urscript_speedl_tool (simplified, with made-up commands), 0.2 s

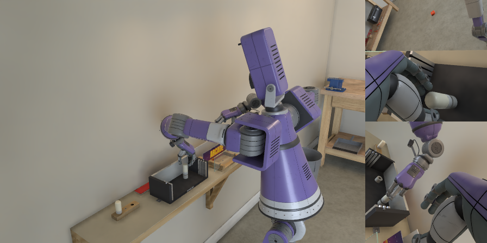R 201 678 1642, -35 93 14, -92 -31 -24, 44, tips 15 17 124, 24 76 125, 6 76 125, -10 40 66. L -10 836 1560, -20 97 16, -97 -18 -13, 34, tips 15 -22 125, 23 -71 126, 7 -70 125, -10 -42 59. Base. Camera 941, -1 36 93, 100 3 0

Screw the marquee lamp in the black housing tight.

right: speedl(in_tool([0.000, 0.000, 0.000, 0.00, 0.00, 0.00]), a=5)
right: rq_move(138)
right: set_thumb([0.000, 0.000, 0.000])
right: set_index([0.000, 0.000, 0.000])
right: set_middle([0.000, 0.000, 0.000])
right: set_ring([0.000, 0.000, 0.000])
left: speedl(in_tool([0.000, 0.005, -0.004, -0.04, -0.02, -1.89]), a=5)
left: rq_move(161)
left: set_thumb([0.000, -0.005, 0.000])
left: set_index([0.002, 0.007, 0.005])
left: set_middle([0.000, 0.000, 0.000])
left: set_ring([-0.004, 0.001, 0.012])
set_base([0.000, 0.000, 0.00])
